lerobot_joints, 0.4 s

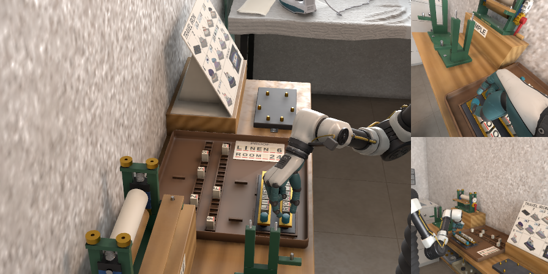R joints 0 28 127 39 -77 21, 434 -237 928, 2 33 -94, 99 8 6, 14, tips 16 27 124, 15 66 125, 7 44 65, -10 42 57, -22 41 53. Torso joints 374. Base. Camera 1065 733 1874, -33 -77 -54, -92 40 -1
{"j1.pos": 0.3, "j2.pos": 28.3, "j3.pos": 126.7, "j4.pos": 38.7, "j5.pos": -77.4, "j6.pos": 21.2, "grip.pos": 14, "thumb_x.pos": 15.5, "thumb_y.pos": 26.9, "thumb_z.pos": 124.2, "index_x.pos": 15.4, "index_y.pos": 66.3, "index_z.pos": 124.7, "middle_x.pos": 6.6, "middle_y.pos": 44.4, "middle_z.pos": 65.1, "ring_x.pos": -10.2, "ring_y.pos": 42.2, "ring_z.pos": 57.0, "little_x.pos": -22.1, "little_y.pos": 40.5, "little_z.pos": 52.5, "t1.pos": 374.1, "forward.pos": 0.0, "left.pos": 0.0, "turn_left.pos": 0.0}

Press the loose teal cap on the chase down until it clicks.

{"j1.pos": 4.9, "j2.pos": 19.4, "j3.pos": 126.4, "j4.pos": 30.0, "j5.pos": -84.8, "j6.pos": 5.9, "grip.pos": 15, "thumb_x.pos": 15.6, "thumb_y.pos": 25.7, "thumb_z.pos": 124.3, "index_x.pos": 15.5, "index_y.pos": 67.4, "index_z.pos": 125.0, "middle_x.pos": 6.6, "middle_y.pos": 42.5, "middle_z.pos": 71.9, "ring_x.pos": -10.2, "ring_y.pos": 40.0, "ring_z.pos": 65.8, "little_x.pos": -21.0, "little_y.pos": 38.9, "little_z.pos": 59.2, "t1.pos": 374.1, "forward.pos": 0.0, "left.pos": 0.0, "turn_left.pos": 0.0}
